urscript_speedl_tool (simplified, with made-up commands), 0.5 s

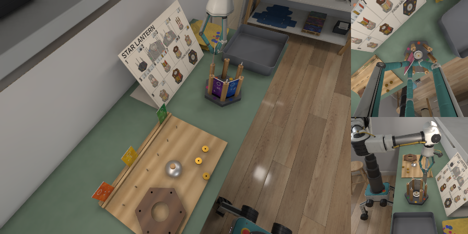R 109 480 581, -1 100 -6, 99 0 -17, 0, tips 0 -5 198, 4 4 198, -3 4 199. Base. Camera 706, -7 85 52, 100 8 0

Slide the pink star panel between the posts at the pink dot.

speedl(in_tool([-0.005, 0.001, -0.011, 0.00, 0.00, 0.00]), a=5)
rq_move(193)
set_thumb([0.000, 0.000, 0.000])
set_index([0.000, 0.000, 0.000])
set_middle([0.000, 0.000, 0.000])
set_base([0.000, 0.000, 0.000])
